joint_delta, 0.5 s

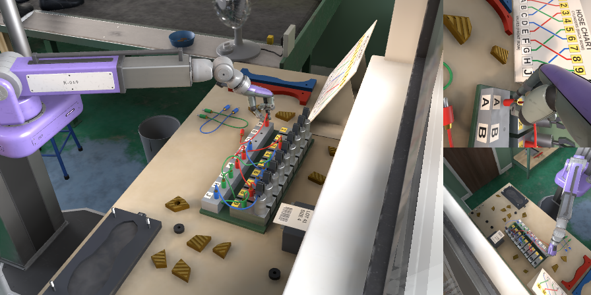R joints -27 88 186 -4 -44 -32, 766 354 77, 35 -25 -90, 60 80 1, 0, tips 13 41 121, 16 63 122, 6 34 75, -8 30 71, -18 30 63. Torso joints 590. Base. Camera 1186 -884 962, -34 72 -61, 92 40 -4

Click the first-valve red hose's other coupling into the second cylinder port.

R502570503504426492509t502487501i499505500m500500508r499501506l500501506 B500500500
